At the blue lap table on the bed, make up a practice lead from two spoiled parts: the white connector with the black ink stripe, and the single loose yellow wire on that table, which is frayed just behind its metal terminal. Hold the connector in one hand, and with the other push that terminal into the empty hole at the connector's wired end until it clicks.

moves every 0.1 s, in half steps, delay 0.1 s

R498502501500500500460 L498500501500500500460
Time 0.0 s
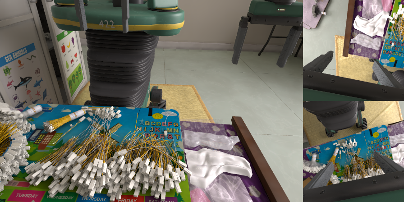C534 R469535389500600500599500488110e428432446 L576551373500600500401500512110e539439426

R496504502501504497460 L490504502500500500460
R494508501504510494460 L478510504500500500460
R490514498506518489460 L460518503500498500460
R485522496510526484460 L444524504500498500460
R482524495511530482460 L437528503
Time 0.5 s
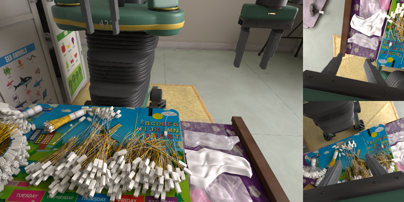C534 R467537389506600503597495478059e427432445 L570554373500600500401500511053e538439426

R481524493511530482469 L435528503
R482524495511530482500 L434528506500498500500
R484524494511530482500 L434528506
R484522494511530482500 L435530503
R483522492511530482500 L435530503498498501500
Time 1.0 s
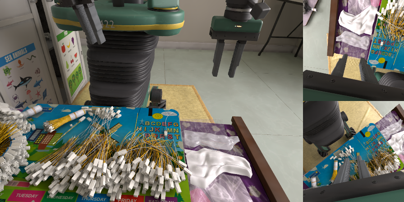C534 R463543387525596510585483451021e422434440 L553561374500600500400500510035e532438425

R483522492511530482500 L434530506
R484522494511530482500 L434528506500498500500
R484522494511530482500 L436528505
R483522492511530482500 L435528503
R483524492512530483500 L435528503
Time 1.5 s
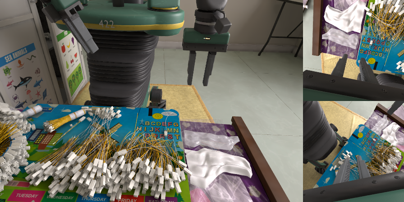C534 R459549384544589511565477427021e416437435 L536569375500600500400500508035e525439421

R482522491512530483500 L435530503500498500500
R482522491511530482500 L436530505
R482522491511530482500 L435528503498498501500
R482522491509530482500 L435528503
R482522491509530482500 L436530505
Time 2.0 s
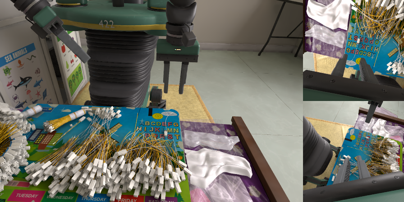C534 R455554382558581506541478411021e407441429 L520576375501600500400501507035e517441416

R482522491511530482500 L436530505500498500500
R482520491511530482500 L435528503
R482520491511530482500 L435528503501498502500
R482520489511530482500 L435530503
R482522489512530483500 L440534504498498501500
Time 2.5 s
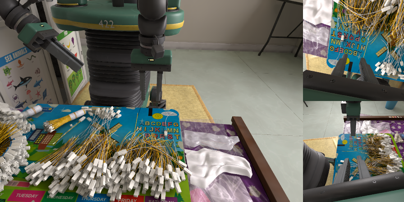C534 R450559379572570496511483402021e397447425 L503583376500600500400500506035e507446411

R482522489512530483500 L445540505
R483522488511530482500 L457550502
R483522488509530482500 L472560502
R484518490509526485500 L487558501
R488514492508520490500 L496546502
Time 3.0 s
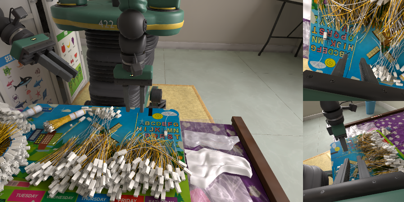C534 R445566375580557480478496402021e385456422 L490597377501600500400501505035e497455405

R492508497504512494500 L501528502
R497504499
hold
R503502501500500500500
L500502500500500500474
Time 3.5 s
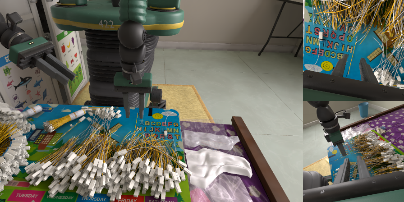C534 R443567374580554476471500404021e381459422 L490602377500600500400500505035e496460401

L501508502
L503514505
L504526505
L504536505
L502536504
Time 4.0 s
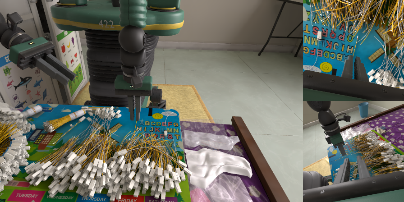C534 R444567374580554476471500404021e381459421 L490606377500600500400500505007e495462400

L502528504
L501516502
hold
L500502500
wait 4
L503504501
L503506501
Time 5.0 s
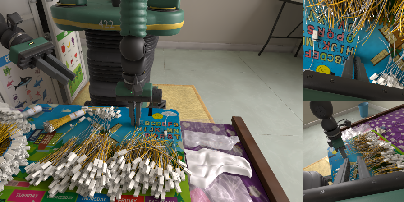C534 R444567374580554476471500404021e381459421 L490611378500600500400500505007e495468397

L500508500
L500508500
L501508502
L501502502
hold
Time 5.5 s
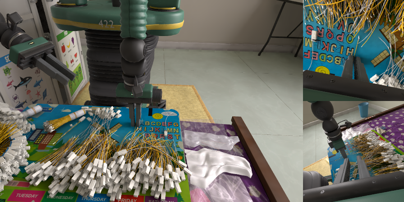C534 R444567374580554476471500404021e381459421 L490612378500600500400500505007e495469396

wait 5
L507502506
L511502510
L517502514
L522502514
L525502517
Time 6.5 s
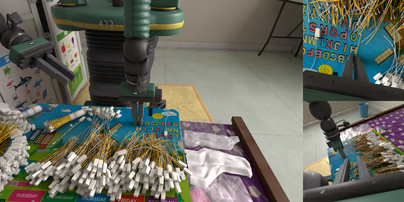C534 R444567374580554476471500404021e381459421 L492612379500600500400500505007e496468396

L525502517
L525502517
L523502516
L519502513
L513502509
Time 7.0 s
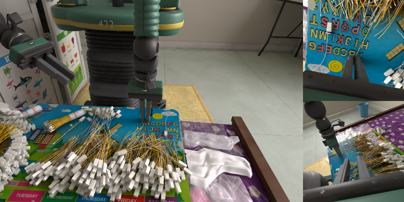C534 R444567374580554476471500404021e381459421 L499612384500600500400500505007e501467396

L509502505
hold
hold
hold
hold
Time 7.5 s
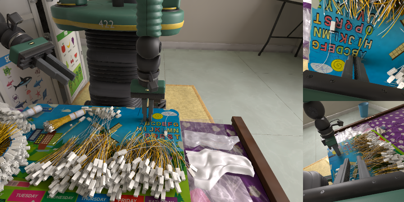C534 R444567374580554476471500404021e381459421 L501612385500600500400500505007e502467395

hold
L501504502
hold
hold
hold
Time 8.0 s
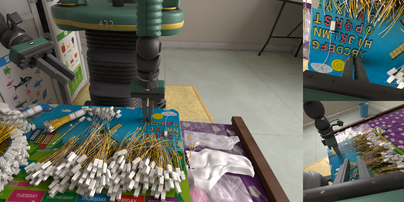C534 R444567374580554476471500404021e381459421 L501612385500600500400500505007e502467395

L490504502500500500497
L479502503500498500500
L470502503500492500500
L468502502500484500506
L468502502500476500500
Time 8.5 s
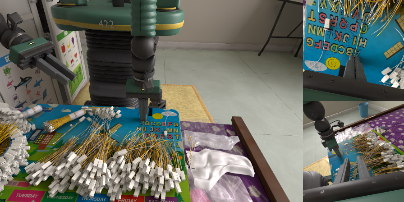C534 R444567374580554476471500404021e381459421 L496612385500600500400500500001e499467396

L469502499501470502500
L472502497501468502500
L474502497498468501500
L474502497498470501500
L475502494500470500500
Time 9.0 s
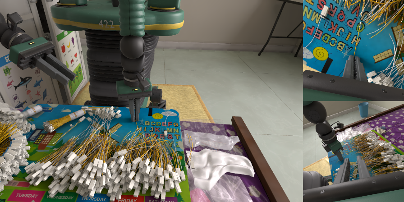C534 R444567374580554476471500404021e381459421 L489612385500600500403500476004e492467398

L481502493500476500500
L489502496500482500500
L501502502500490500500
L512502508500494500500
L526502512500496500500
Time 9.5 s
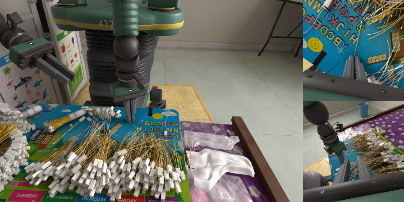C534 R443567374580554476471500404021e381459421 L485612384500600500410500457003e488468399

L533502514500496500500
L534502515500496500500
L534502517500494500500
L528502513
L519502509500498500500
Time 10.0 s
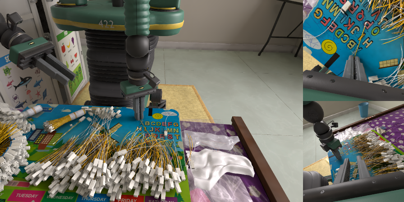C534 R444567374580554476471500404021e381459421 L493612387500600500412500452003e495467397

L511502504
hold
L501502502
hold
L501502502500500500508
L501502502500508500500
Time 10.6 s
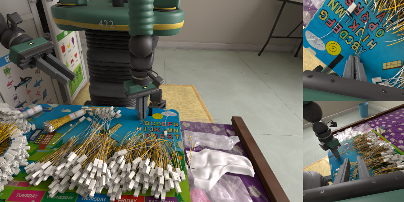C534 R444567374580554476471500404021e381459421 L495612388500600500412500452003e497467397

L501500497500516500500
L507500486500514500500
L514502474
L522502457
L526502446
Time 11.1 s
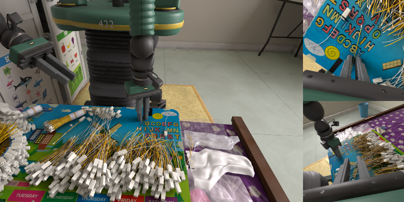C534 R444567374580554476471500404021e381459421 L496612385500600500408500460011e498467396

L530502440
L529502443
L522504452
L517506466
L509506481498500501489
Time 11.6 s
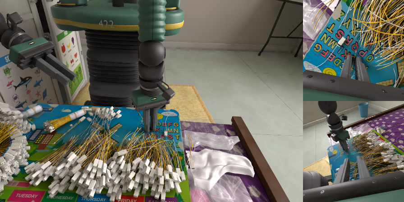C534 R444567374580554476471500404021e381459421 L503612371500600501408500460011e503470394

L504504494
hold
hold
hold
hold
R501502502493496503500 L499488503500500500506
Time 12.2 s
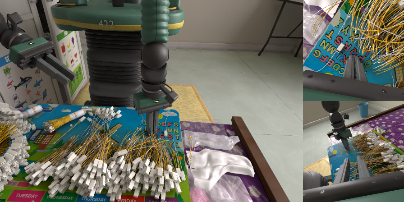C534 R444567374580554476471500404021e381459421 L504612368500600500409500460003e504470393

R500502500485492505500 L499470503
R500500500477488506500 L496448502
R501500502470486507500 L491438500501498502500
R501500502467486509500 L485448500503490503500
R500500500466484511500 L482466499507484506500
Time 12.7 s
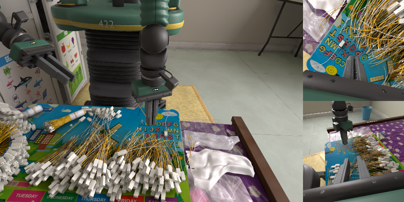C534 R443567374580554473481480404021e380459422 L503601368499600500409499458004e504462398

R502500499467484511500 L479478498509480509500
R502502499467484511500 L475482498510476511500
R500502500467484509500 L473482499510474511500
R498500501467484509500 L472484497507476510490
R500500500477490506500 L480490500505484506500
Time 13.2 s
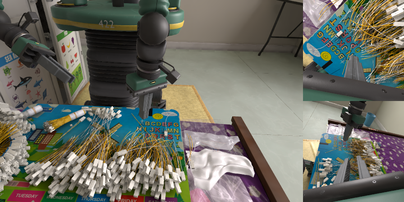C534 R443567373579552468498450413021e376461424 L497594367491599507420497440000e505459400

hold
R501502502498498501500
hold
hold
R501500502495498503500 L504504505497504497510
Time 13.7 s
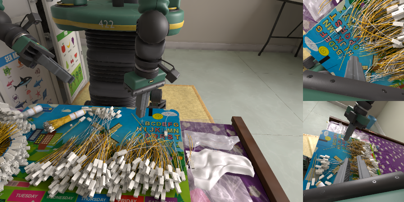C534 R443567373579551467502444417021e374461425 L495593367488599508423496436000e505458400

R501500502486494504500 L509506509494510492500
R501500502478490506500 L513510514490518489500
R502502499473486508500 L516516515489520485500
R502500499469484510500 L515534513490516487500
R500500500469486510500 L509552509494510492500
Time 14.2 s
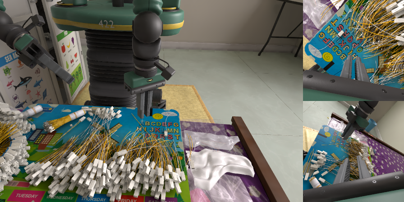C534 R444567373579550465512431429021e372462426 L497596370498600502416499446010e501457402

R501500502471486509500 L504566505
R503500501471486509500 L503566501
R502500499469486510500 L501552502
R503500501470486507500 L501532502498500501500
R501500502470486507500 L503516503
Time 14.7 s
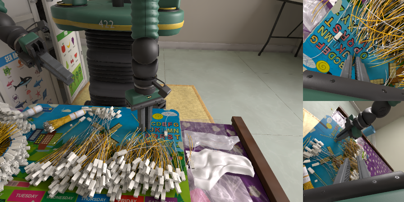C534 R444566373580547462527416453021e368465427 L498611371500600501414500449010e499468395

R501500502469486510500 L506506504498498501500
R503500501469484510500 L511500506500494500500
R503500501471486509500 L515500509500494500500
R500500500477490506500 L512502508500494500500
R501500502485492505500 L507502506
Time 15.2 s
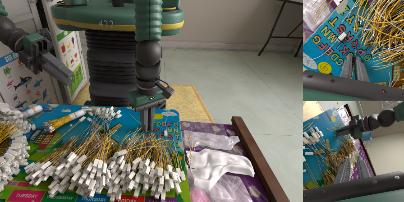C534 R444566373581543461539410482021e364469429 L501612372500600500416500446010e501469395

L503502503500498500500
R503502501498498501500 L503500501500498500507
L505500496
L507502492
L509502487500498500500
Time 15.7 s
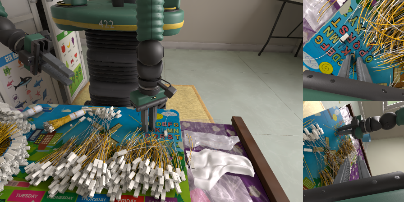C534 R444566373582542461540409488021e364470429 L502612372500600500417500445017e501469394

L512502483500496500500
L510502484
L508502488
L505502496
hold
